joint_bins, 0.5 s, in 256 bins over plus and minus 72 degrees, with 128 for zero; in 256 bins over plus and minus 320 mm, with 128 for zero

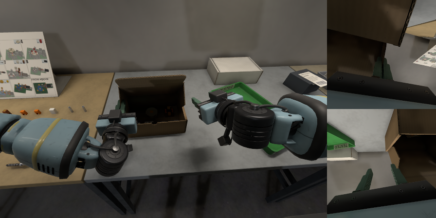R joints 107 53 -96 135 14 -73 78, 529 -172 173, 89 15 -42, -23 96 -15, 52. L joints 111 27 -120 120 -13 -95 116, 561 107 140, 100 0 -6, 0 100 -1, 2. Torso joints 437. Base. Head -5 46. Camera 177 -8 499, 69 -6 -72, -9 -100 0

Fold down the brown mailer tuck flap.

162 124 129 99 219 134 39 162 128 128 128 128 128 128 128 0 128 128 128 128 128 128
